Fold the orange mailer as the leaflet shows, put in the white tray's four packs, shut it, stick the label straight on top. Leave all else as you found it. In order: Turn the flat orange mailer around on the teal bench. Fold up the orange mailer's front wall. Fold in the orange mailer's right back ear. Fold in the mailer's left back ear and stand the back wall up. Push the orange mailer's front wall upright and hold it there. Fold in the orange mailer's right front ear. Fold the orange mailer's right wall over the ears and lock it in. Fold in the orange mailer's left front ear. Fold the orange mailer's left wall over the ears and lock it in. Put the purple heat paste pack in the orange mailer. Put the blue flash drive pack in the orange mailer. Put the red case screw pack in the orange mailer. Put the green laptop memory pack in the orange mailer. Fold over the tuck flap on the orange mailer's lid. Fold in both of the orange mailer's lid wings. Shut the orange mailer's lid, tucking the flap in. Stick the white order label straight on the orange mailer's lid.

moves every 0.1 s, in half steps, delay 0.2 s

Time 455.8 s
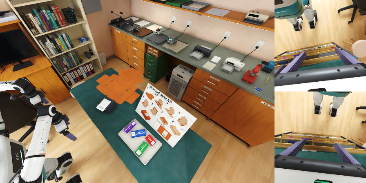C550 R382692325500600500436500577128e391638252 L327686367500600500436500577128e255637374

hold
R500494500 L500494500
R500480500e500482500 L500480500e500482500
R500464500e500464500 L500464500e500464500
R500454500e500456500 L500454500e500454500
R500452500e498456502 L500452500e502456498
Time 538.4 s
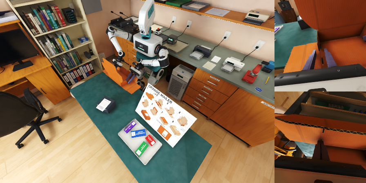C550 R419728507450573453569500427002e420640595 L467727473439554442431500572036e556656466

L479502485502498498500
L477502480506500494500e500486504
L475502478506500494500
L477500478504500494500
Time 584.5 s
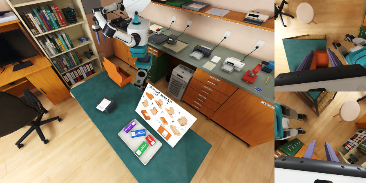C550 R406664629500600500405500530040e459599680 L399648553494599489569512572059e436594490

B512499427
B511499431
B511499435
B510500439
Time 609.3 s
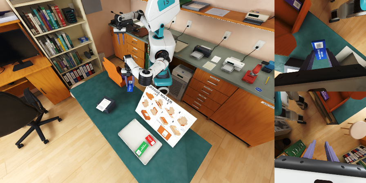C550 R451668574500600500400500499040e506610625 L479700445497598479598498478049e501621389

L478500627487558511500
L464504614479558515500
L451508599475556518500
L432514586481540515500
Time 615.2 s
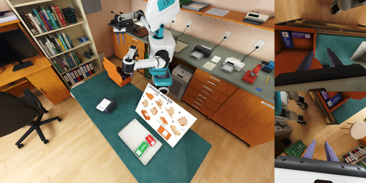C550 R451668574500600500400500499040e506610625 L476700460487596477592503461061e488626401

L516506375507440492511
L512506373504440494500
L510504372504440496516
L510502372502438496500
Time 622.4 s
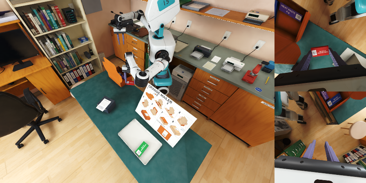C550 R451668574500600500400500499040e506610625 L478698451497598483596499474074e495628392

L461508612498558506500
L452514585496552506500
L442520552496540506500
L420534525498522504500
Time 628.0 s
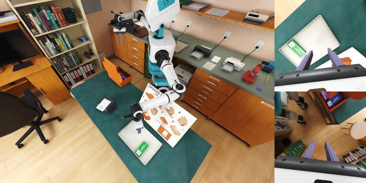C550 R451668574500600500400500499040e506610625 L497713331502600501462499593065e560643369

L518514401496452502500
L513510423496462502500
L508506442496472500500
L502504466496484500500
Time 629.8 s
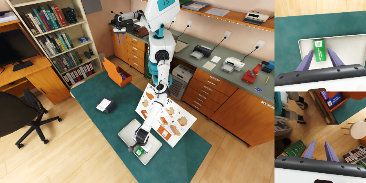C550 R451668574500600500400500499040e506610625 L502729305500600500426500567065e535644370

L500500500500500500475
hold
L500500500
hold
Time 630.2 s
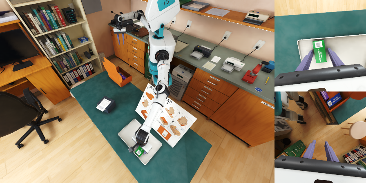C550 R451668574500600500400500499040e506610625 L502729305500600500426500567065e535644370

hold
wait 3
L500500500500500500504
L500496500
L500482500
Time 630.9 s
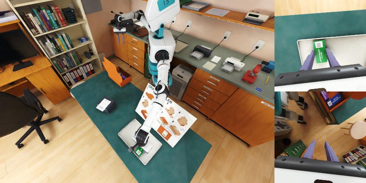C550 R451668574500600500400500499040e506610625 L502729305500600500426500567047e535644370

L500466504500504500500
L497462520498520500500
L492466538498538500500
L482470563498548500500
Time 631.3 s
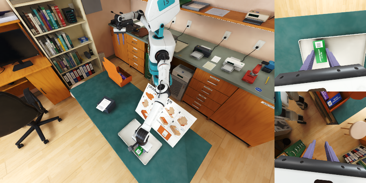C550 R451668574500600500400500499040e506610625 L501723308500600499434501575047e542642369

L476474585498552500500
L473476602500554500500e564514506
L470476614504556500500e550516507
L468480622504556500500
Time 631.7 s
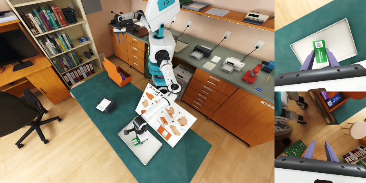C550 R451668574500600500400500499040e506610625 L497717323499600496463503593047e558643369

L468482624504556500500
L470482626504558500500
L470482626506558498500
L470484626506560498500e486500497
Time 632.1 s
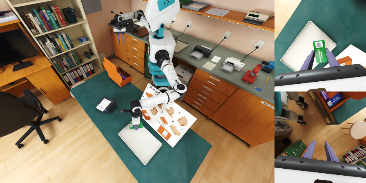C550 R451668574500600500400500499040e506610625 L489712353497600497510503599047e564644370

L472484626506562498500e478502497
L474482627504564500500e470500496
L476484627504568500500
L480486627504568498500
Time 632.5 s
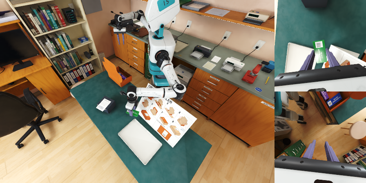C550 R451668574500600500400500499040e506610625 L483708379497600500554502584047e561644370

L484486627504568498500
L488486627502568500500
L490486628502566500500
L492486628502564500500
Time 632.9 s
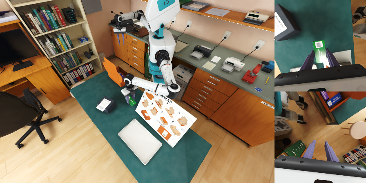C550 R451668574500600500400500499040e506610625 L480705403497600502585501552047e549641369

L494488628502560498500
L494490628502558500500e396474523
L494490626502556500500e392470533
L492490626502556500500e385472549
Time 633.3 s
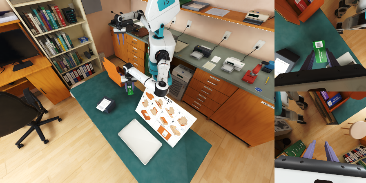C550 R451668574500600500400500499040e506610625 L478702434498600503600501503047e528636372

L490492628502556500500e382472564
L488494627502556500500e387474575
L484494623500558502500e392478591
L480500615498560502500e404488596
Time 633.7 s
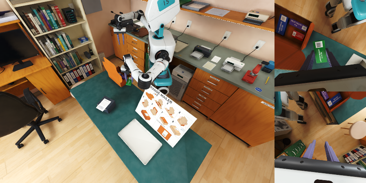C550 R451668574500600500400500499040e506610625 L476700458500600503594501466047e502630386

L474504598498562500500e422496595
L457518571498550500500e445506575
L439534544500530500500e462518556
L436554524500512500500
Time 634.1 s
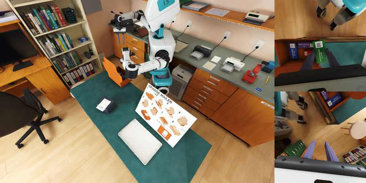C550 R451668574500600500400500499040e506610625 L470702479500600500571500430047e484628406

L443570512
L460580505
L480580499
L494566496
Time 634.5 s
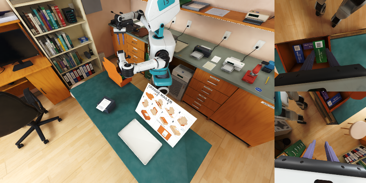C550 R451668574500600500400500499040e506610625 L459716483501600500567499426047e479636413

L498544498500500502500
L498522498
L500508498
hold
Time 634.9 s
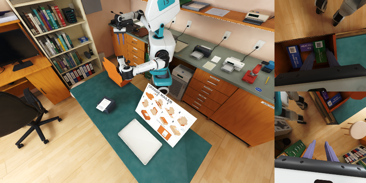C550 R451668574500600500400500499040e506610625 L458726483500600500567500426047e479641413

hold
L500500500500500500512
hold
hold
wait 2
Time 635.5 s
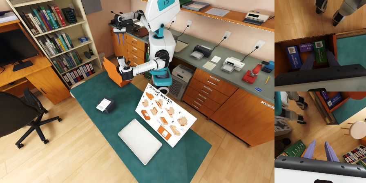C550 R451668574500600500400500499040e506610625 L458726483500600500567500426047e479641413

hold
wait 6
R498500494494512496500 L500474500
R495500488487524491500 L502446500
R491498481481538485500 L508424499
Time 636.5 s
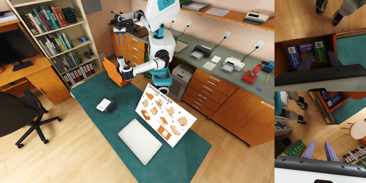C550 R451668574500600499400500500040e506610625 L458726483500600500567500426059e479640413

R490498475475550480500 L520414495e511448485
R486496473475554478500 L545418491e515450479
R486494473476554474500 L567430486502496498500
R486490471478554472500 L555440484506484496500
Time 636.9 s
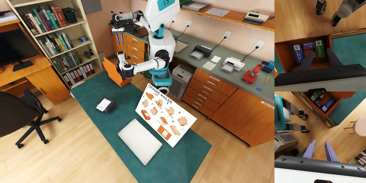C550 R449668569510598482406515530040e503613624 L461709482500600500567500426059e481631410

R484490471478554470500 L531444484513470491493
R482488473480552471500 L507434482517454489500
R482486475480550469503e490506493 L493424480521444487486
R482484475480550465500 L489418477523442487500
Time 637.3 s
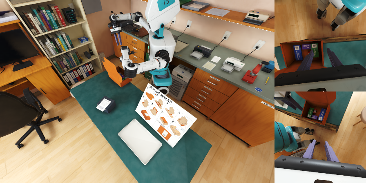C550 R446666563519590460431541560040e500615622 L471695479503600507578502438059e488626400

R479482477480550463500 L491420477523442485500
R479484479481546461500 L489426481521448487500e547486459
R477482480483544459504 L489436483519454489500
R477480478483544457500 L491450487515464491500
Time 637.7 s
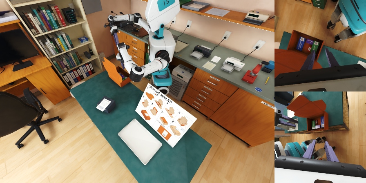C550 R442662558523576440471564571043e497618621 L469677474505597526597501477045e499624389

R475478478483542455500 L493466489511476493500
R473478482483540453500 L496482496504488494500
R473478484483538453500 L498494500500496498500
R473476484483538451500
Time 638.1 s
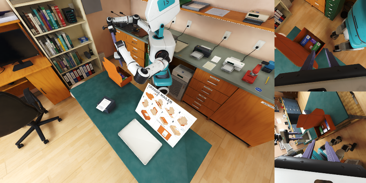C550 R436658553524560423517575564044e494621619 L467668471503593536600497501045e504623386

R471474486483536449500e490512493
R469474488481532447500e487512489 L500500500500500500500
R467474488481530447500
R467474490482528445500 L500502500
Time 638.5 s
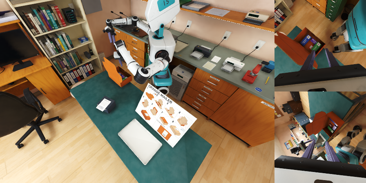C550 R429651550519538409565564541044e491624617 L467667472503593536600496501045e504623386

R467472490482526445500
R467472490482524445500
R466472492480522445500
R468476494481520449500
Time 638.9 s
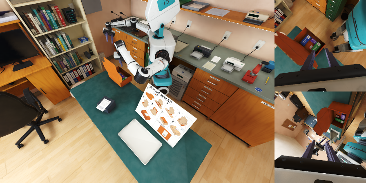C550 R423646548513520403590539521044e489628615 L467667472503593536600496502045e504623386

R470480496483516455500
R478484497486512465500
R484488497490508475500
R492492497495504488500
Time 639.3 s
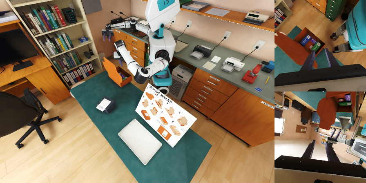C550 R416642546505504400600505505044e488631615 L467667472503593536600496502045e504623386

R496498500498502496500
R500500500
hold
B500500499
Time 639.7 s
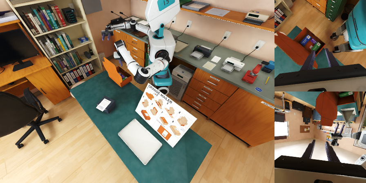C550 R415640546502500400600496502044e488632615 L467667472503593536600496502045e504623386

B500500494
B500500484
B500500472
R500500504 B500500461
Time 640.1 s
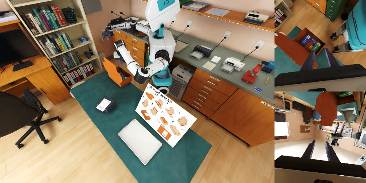C550 R415640548501500400600496501044e491632617 L467667473503593536600496500045e501623387

L500500502 B500500451
R502500502 B500500442
L500500502 B500500435
R502500502 B500500429
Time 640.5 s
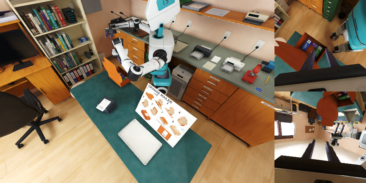C550 R423640570485500401599496485044e507632626 L463667488509593535599496485045e484623397

B500500425
B500500423
R500500500 B500500422
B500500424
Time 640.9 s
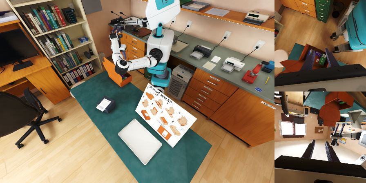C550 R441640599463500407593496464044e535632635 L461667510517593532593496463045e462623417

B500500427
B500500432
B500500438
B500500447
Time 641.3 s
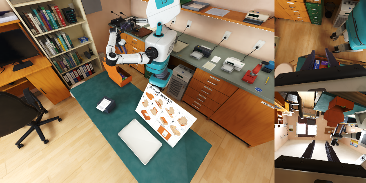C550 R462640621446500416584496446044e564632638 L464667530523593528584496446045e444623441

B500500456
R498500498 B500500466
B500500477
R498500498 L498500498 B500500490
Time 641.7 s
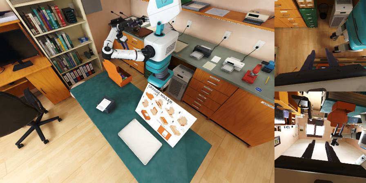C550 R482640636433500426574496433044e583632636 L469667546527593524574496433045e436623458

R496500498 B503500498
B510500500
B520500499
B530500499
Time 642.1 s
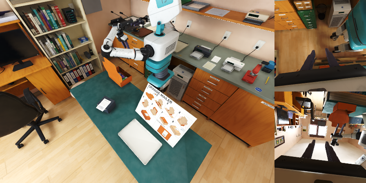C550 R483640637431500427573496432044e583632637 L469667547527593524573496431045e434623461

B539500499
B547500498
B554500497
B559500497
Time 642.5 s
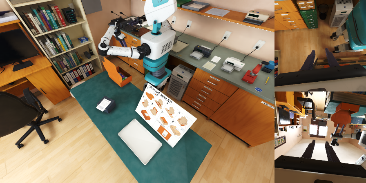C550 R473640648431500427573496431044e572632648 L459667558527593524572496431045e423623473

B563500498
B566500498
B568499497
B569499497
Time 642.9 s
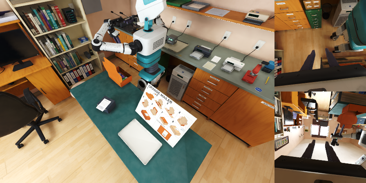C550 R453640669431500428572496431044e554632667 L438667580527593523572496431045e403623493

B568500498
B565500498
B561500498
B556500498
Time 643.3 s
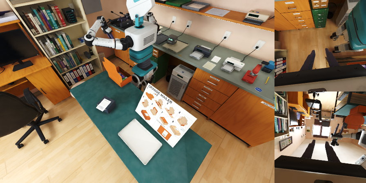C550 R435640689430500428572496430044e534632687 L419667599528593523571496430045e381623515

B550500498
B543500498
B535500498
B526500499
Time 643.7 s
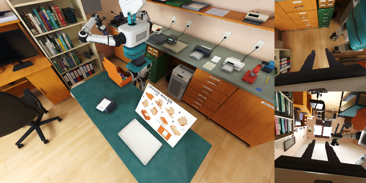C550 R419641706430500429571496430044e519632703 L403668616528593523571496430045e365623532

B516500499
B507500500
B500500503
B497500509
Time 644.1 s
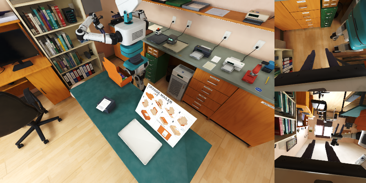C550 R413641714430500429571496430044e513632709 L396668624528593523571496429045e360623538

B496500516
B495500523
R498500498 L498500498 B493500530
B492500536
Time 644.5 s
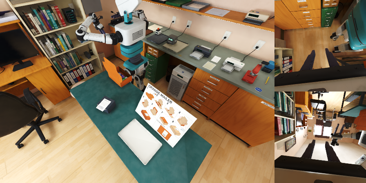C550 R409640710432500427573496432044e509632708 L396667620527593524573496432045e363623531

B490499542
R498500500 B488499548
B487499554
B486499559
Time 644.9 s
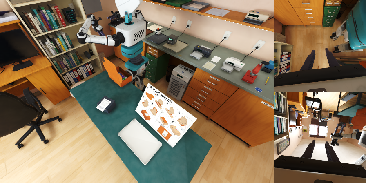C550 R396640695443500418582496443044e496632707 L395667604524593527582496442045e374623513

B485499563
B483499567
B482499572
R500498498 L500500498 B482499576
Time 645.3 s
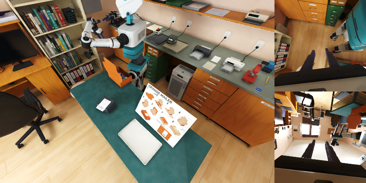C550 R381640671459500409591496459044e477632703 L397667581518593531591496459045e394623488

L500500498 B481499578
B480499580
B480498582
R500500500500500500500 B480498584
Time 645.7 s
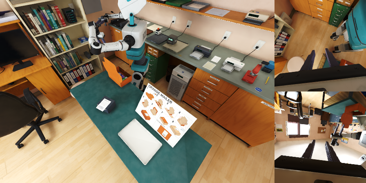C550 R370640643479500402598496479044e455632691 L404668558511593534598496478045e425623463

B480498584
B480499584
B480499583
B480499583
